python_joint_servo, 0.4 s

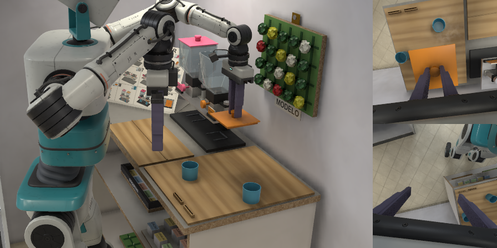R joints 153 74 -115 118 123 -113 47, 301 -345 381, 0 0 -100, 0 100 0, 128. L joints 115 18 -117 73 119 -81 69, 544 117 245, 0 0 -100, -39 92 -1, 26. Torso joints 396. Base. Camera 329 -1488 908, 3 91 -40, 100 -3 2
right.servo_j([2.676, 1.284, -2.012, 2.059, 2.142, -1.978, 0.827])
right.gripper.move(0.128)
left.servo_j([2.014, 0.320, -2.041, 1.270, 2.071, -1.409, 1.207])
left.gripper.move(0.026)
torso.move(0.396)
base.move(0.000, 0.000, 0.000)

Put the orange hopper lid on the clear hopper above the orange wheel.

right.servo_j([2.676, 1.282, -2.011, 2.056, 2.143, -1.979, 0.827])
left.servo_j([2.151, 0.343, -1.988, 1.159, 2.144, -1.620, 1.112])
left.gripper.move(0.000)
torso.move(0.395)
